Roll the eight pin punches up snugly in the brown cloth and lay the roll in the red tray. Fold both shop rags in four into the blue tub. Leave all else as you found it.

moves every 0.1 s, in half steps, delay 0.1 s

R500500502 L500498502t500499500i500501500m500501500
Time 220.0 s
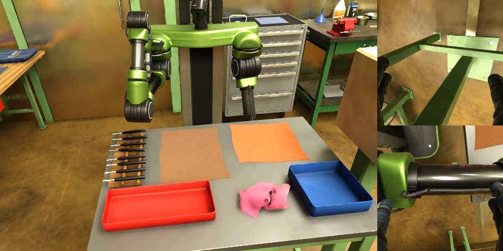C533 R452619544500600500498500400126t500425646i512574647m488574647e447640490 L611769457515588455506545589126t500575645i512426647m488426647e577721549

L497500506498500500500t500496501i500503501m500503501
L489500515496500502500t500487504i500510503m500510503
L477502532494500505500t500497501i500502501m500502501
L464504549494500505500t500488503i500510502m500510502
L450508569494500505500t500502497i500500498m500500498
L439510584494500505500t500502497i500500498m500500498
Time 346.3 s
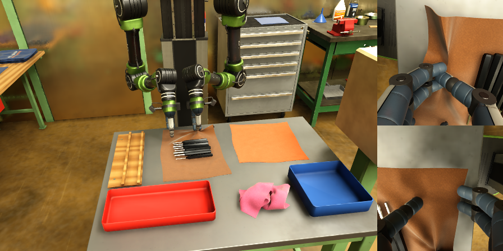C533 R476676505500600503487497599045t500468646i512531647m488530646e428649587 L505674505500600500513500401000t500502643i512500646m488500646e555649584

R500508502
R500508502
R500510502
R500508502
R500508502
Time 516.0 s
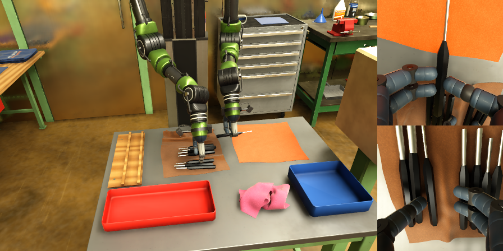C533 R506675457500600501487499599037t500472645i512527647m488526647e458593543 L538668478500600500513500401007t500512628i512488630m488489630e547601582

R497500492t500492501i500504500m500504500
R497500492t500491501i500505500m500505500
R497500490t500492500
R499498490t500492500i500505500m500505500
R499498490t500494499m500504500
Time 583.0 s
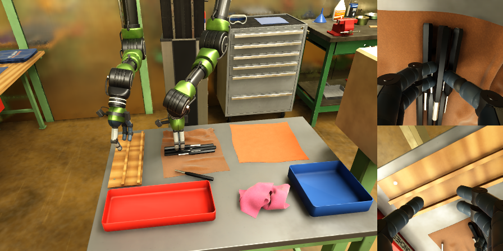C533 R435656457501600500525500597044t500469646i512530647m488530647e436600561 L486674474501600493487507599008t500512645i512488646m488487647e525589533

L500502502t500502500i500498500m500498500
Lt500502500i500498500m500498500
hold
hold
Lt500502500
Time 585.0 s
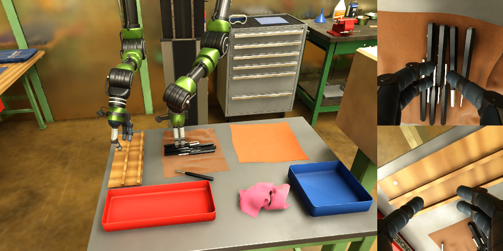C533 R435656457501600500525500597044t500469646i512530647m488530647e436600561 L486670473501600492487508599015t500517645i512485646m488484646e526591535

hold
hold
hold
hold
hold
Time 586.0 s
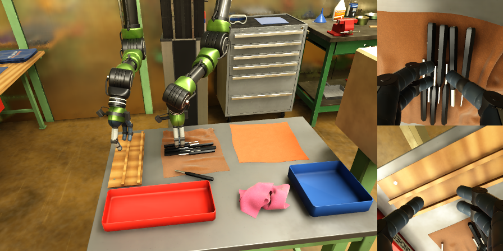C533 R435656457501600500525500597044t500469646i512530647m488530647e436600561 L486670473501600491489509599015t500517645i512484646m488484646e526591535

L500496504494548495500
L500496504491550493500
L501496506489550491500
L499496508487550489500
L499496510487550489500
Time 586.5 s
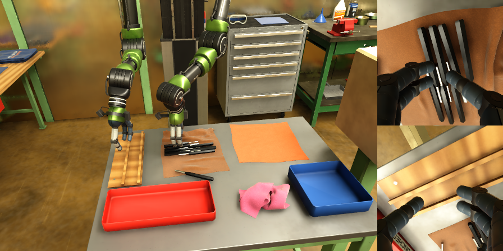C533 R435656457501600500525500597044t500469646i512530647m488530647e436600561 L486669474502599486520513597015t500517645i512484646m488484646e524591537

L499496508487550489500
L499498508489550487500
L499498508491548487500
L499498510495548486500
L497498508499548488500
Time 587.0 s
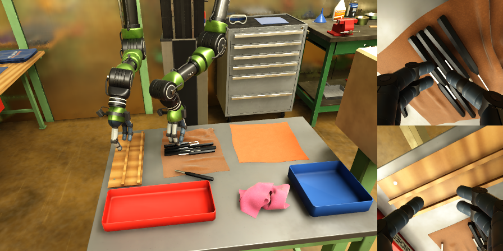C533 R435656457501600500525500597044t500469646i512530647m488530647e436600561 L485669475503597477553517583015t500517645i512484646m488484646e523593542

L497498508501548488500
L497498510503550488500
L499498510503550488500
L499500510505550490500
L497500510507548489500
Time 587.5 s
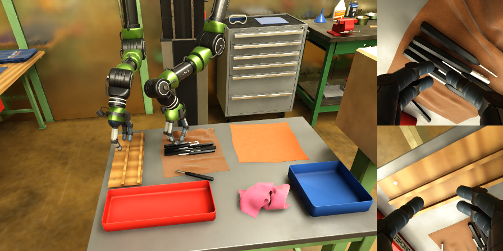C533 R435656457501600500525500597044t500469646i512530647m488530647e436600561 L485669476503597477579512560015t500517645i512484646m488484646e522593545

L497500510509548491500
L497500510509548491500
L499500510509550491500
L499500510509550491500
L499500508511550493500
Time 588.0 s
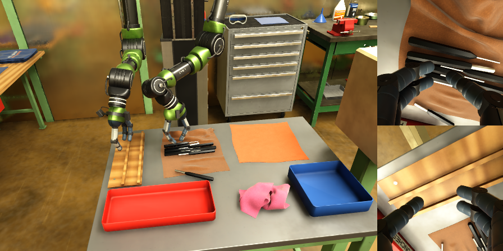C533 R435656457501600500525500597044t500469646i512530647m488530647e436600561 L484669478502598482595504531015t500517645i512484646m488484646e521594546

L497502510511550493500
L497502508512550495500
L497502510512550495500
L499502510510550497500
L499502510510550497500
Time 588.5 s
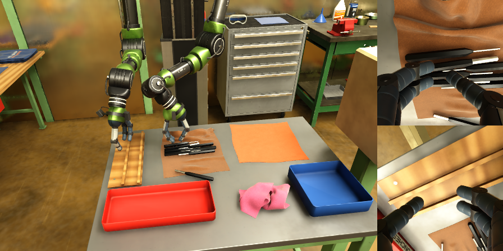C533 R435656457501600500525500597044t500469646i512530647m488530647e436600561 L483670480502599489600498497015t500517645i512484646m488484646e522595548

L499502510508550497500
L497502508508550497500
L497502510506550497500
L499504508506550497500
L499504508506550499500
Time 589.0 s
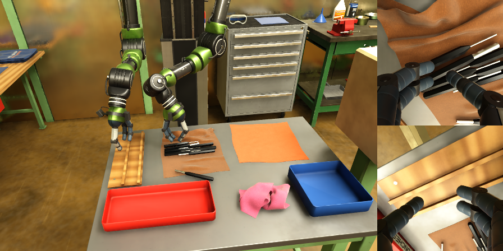C533 R435656457501600500525500597044t500469646i512530647m488530647e436600561 L482670481501600495593497463015t500517645i512484646m488484646e524596552

L499504508504550500500
L499504508504550500500
L499502508502550500500
L499502508504550500500
L499502508502550500500
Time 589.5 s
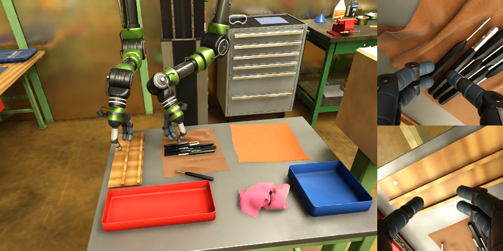C533 R435656457501600500525500597044t500469646i512530647m488530647e436600561 L482671483500600498574499433015t500517645i512484646m488484646e528598556

L501502506502550500500
L501504506502550502500
L500504504502550502500
L500504504502550502500
L500502504500550502500
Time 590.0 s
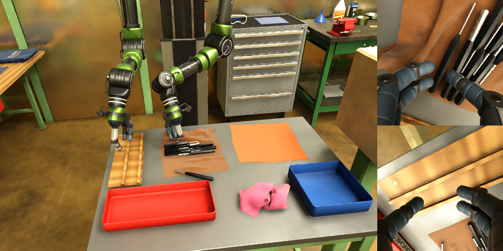C533 R435656457501600500525500597044t500469646i512530647m488530647e436600561 L481672484500600501547500412015t500517645i512484646m488484646e532599560

L500502504500548500500
L500506504500534500500
L500508502500520500500
L502508502
hold
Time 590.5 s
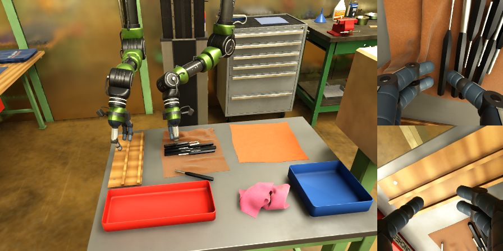C533 R435656457501600500525500597044t500469646i512530647m488530647e436600561 L481673484500600501521501402015t500517645i512484646m488484646e535600563

L502502502
hold
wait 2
L500504504
L500508504
L500512504
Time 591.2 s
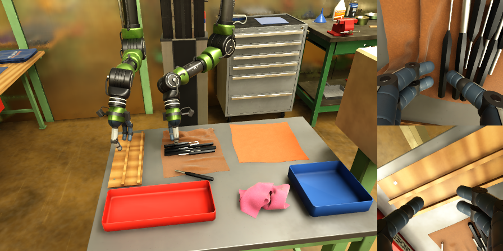C533 R435656457501600500525500597044t500469646i512530647m488530647e436600561 L481674484500600501520501402015t500517645i512484646m488484646e535600563

L500514502
L500514502
L500512502
L502510502t500501500
hold
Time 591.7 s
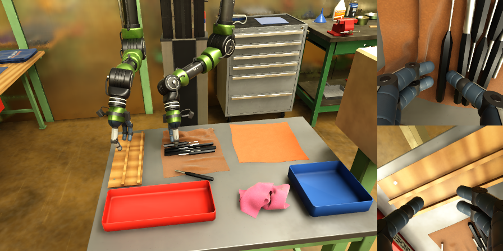C533 R435656457501600500525500597044t500469646i512530647m488530647e436600561 L481677484500600501520501402015t500516645i512484646m488484646e535600563

hold
L500502500
Lt500502501
L500500502
hold
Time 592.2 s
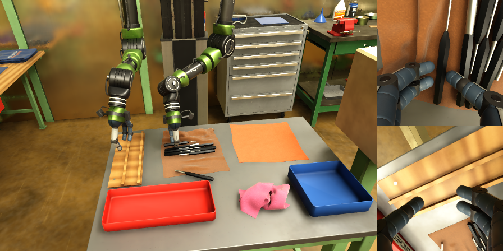C533 R435656457501600500525500597044t500469646i512530647m488530647e436600561 L481678484500600501520501402015t500516645i512484646m488484646e535600562

hold
hold
Lt500495500i500505500m500505500
L502500500
Lt500495500i500505500
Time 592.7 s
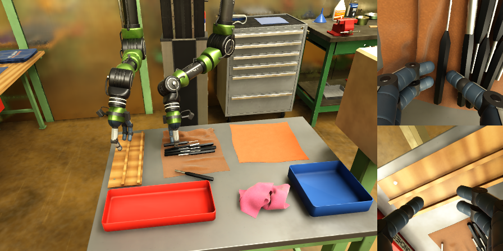C533 R435656457501600500525500597044t500469646i512530647m488530647e436600561 L481678484500600501520501402014t500516646i512485646m488485646e535600562

Lt500499500i500501500m500501500
Lt500494497i500504498m500505498
Lt500490496i500508497m500508497
Lt500488495i500509497m500510497
L500500502i500509497m500510497
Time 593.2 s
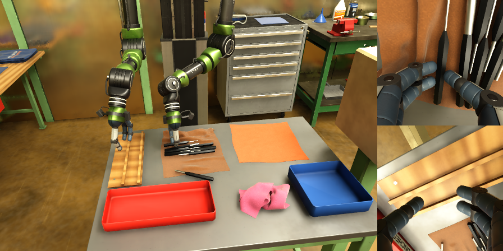C533 R435656457501600500525500597044t500469646i512530647m488530647e436600561 L481678484500600501520501402009t500513645i512487647m488487647e535600562

hold
hold
hold
hold
hold
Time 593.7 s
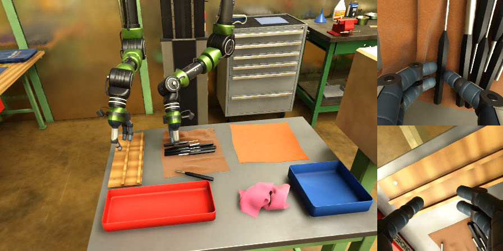C533 R435656457501600500525500597044t500469646i512530647m488530647e436600561 L481678484500600501520501402008t500513645i512488647m488488647e535600562

hold
hold
hold
L502498500
L502496500
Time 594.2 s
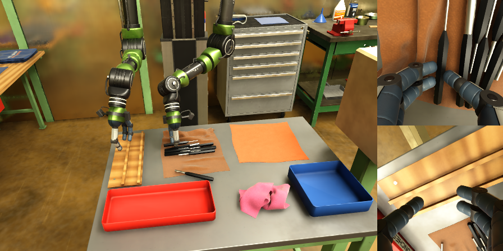C533 R435656457501600500525500597044t500469646i512530647m488530647e436600561 L481678484500600501520501402008t500513645i512488647m488488647e535600562

L500490500
L500486502
L500478500
L502472498498502500500
L503468494
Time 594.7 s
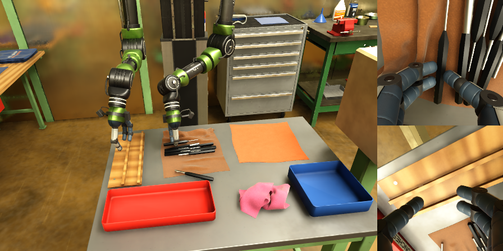C533 R435656457501600500525500597044t500469646i512530647m488530647e436600561 L481676484500600501520501402008t500513645i512488647m488488647e535600563

L503470488498504500500
L504478480496504500500
L505486469496504498500
L506492457494504499500
L507496447494504499500
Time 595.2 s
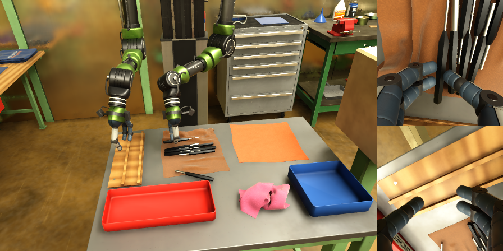C533 R435656457501600500525500597044t500469646i512530647m488530647e436600561 L482671481500600499518499402008t500513645i512488647m488488647e535600562

L509496439492504499500
L509496437494506499500
L509496443492506499500
L508498451
L507500465494502501500
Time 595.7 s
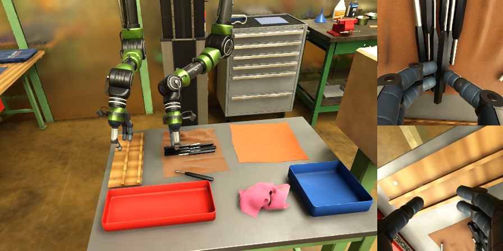C533 R435656457501600500525500597044t500469646i512530647m488530647e436600561 L483671469501600495514495401008t500513645i512488647m488488647e532599556

L504502476494502501500
L503506486
L501506490
L501504494
L502502498498500500500
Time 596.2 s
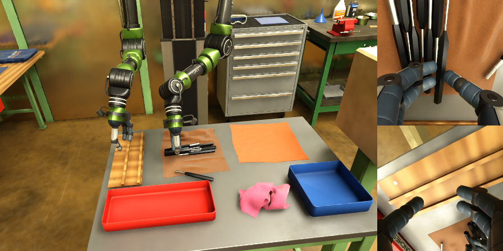C533 R435656457501600500525500597044t500469646i512530647m488530647e436600561 L484672463501600492513492401008t500513645i512488647m488488647e531598554

hold
hold
hold
hold
hold
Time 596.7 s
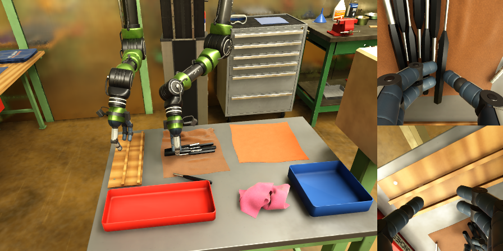C533 R435656457501600500525500597044t500469646i512530647m488530647e436600561 L484672463501600491513491401008t500513645i512488647m488488647e531598553

hold
hold
hold
hold
hold
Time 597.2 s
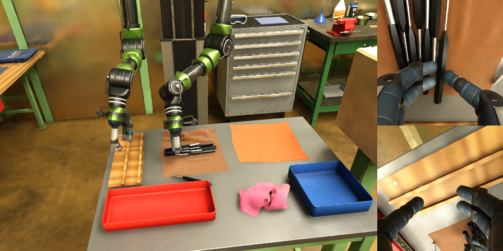C533 R435656457501600500525500597044t500469646i512530647m488530647e436600561 L484672463501600491513491401008t500513645i512488647m488488647e531598553

L500502500510500501500
L500506500520500502500
L502510498530500503500
L502514498533500505500
L502512498530500503500
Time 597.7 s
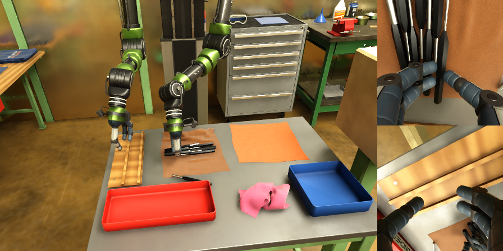C533 R435656457501600500525500597044t500469646i512530647m488530647e436600561 L484674463500600502513502401008t500513645i512488647m488488647e529597550

L502510498524500504500
L502508500520500502500
L502506502518500502500
hold
hold
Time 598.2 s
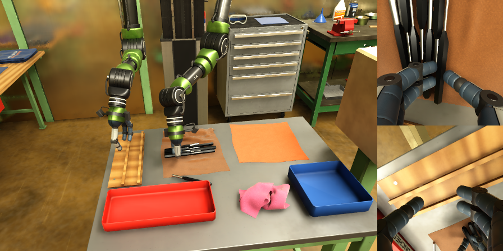C533 R435656457501600500525500597044t500469646i512530647m488530647e436600561 L484676462498598519513519403008t500513645i512488647m488488647e526593541

hold
hold
hold
hold
hold
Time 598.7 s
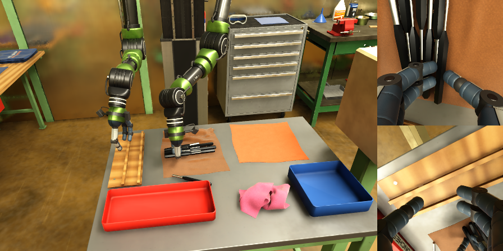C533 R435656457501600500525500597044t500469646i512530647m488530647e436600561 L484676463497598520513521403008t500513645i512488647m488488647e526593540

hold
Lt500492497i500506498m500506498
Lt500498499i500502499m500502499
Lt500501500i500499500m500499500
Lt500502500i500498500m500498500
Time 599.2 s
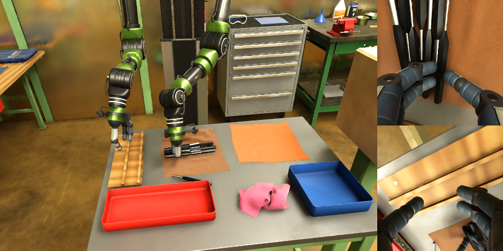C533 R435656457501600500525500597044t500469646i512530647m488530647e436600561 L484676463497598520513521403009t500514645i512487647m488488647e526593540

Lt500502500i500497500m500497500
Li500497500m500497500
Lm500497500
hold
hold
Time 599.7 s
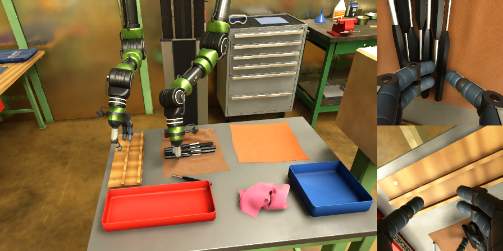C533 R435656457501600500525500597044t500469646i512530647m488530647e436600561 L484676463497598520513520403014t500516646i512485646m488485647e526593540

Lm500498501
hold
L500496502
L500492500
L502484498494500501500
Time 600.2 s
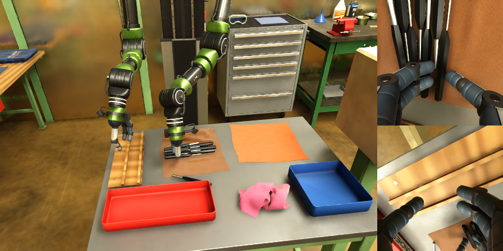C533 R435656457501600500525500597044t500469646i512530647m488530647e436600561 L484676463497598520513520403015t500516646i512484647m488484647e526593540

L506476495488500499500
L508472495484500497500m500500499
L508472495484500497500t500501500m500501499
L504480498488500499500
L502488500
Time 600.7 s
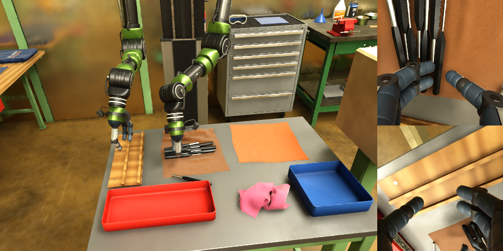C533 R435656457501600500525500597044t500469646i512530647m488530647e436600561 L485671461499599512513512402015t500516646i512484647m488484647e527594544

hold
hold
hold
L506498495498504500500
L511498487496510500500
L520496472494514501500
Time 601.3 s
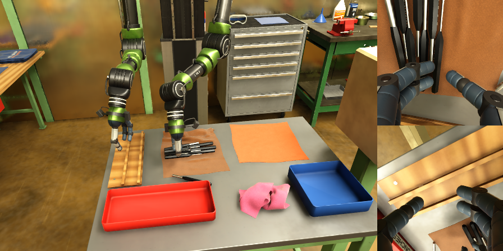C533 R435656457501600500525500597044t500469646i512530647m488530647e436600561 L485671461499599510512510401015t500517646i512484647m488484647e528595545

L526496458494516501500t500501500i500499500m500499500
L532496447494514501500
L537498441494514501500t500501500i500499500
L537498441492516501500
L535496441492516501500
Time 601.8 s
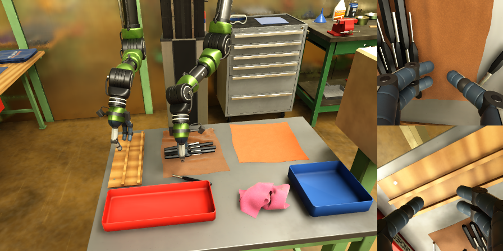C533 R435656457501600500525500597044t500469646i512530647m488530647e436600561 L491670451499600507502507400017t500518646i512483647m488483647e529594541

L531498445494516499500
L528500447496514498500
L526502450496514498500
L526504450496514498500
L524504452496514498500
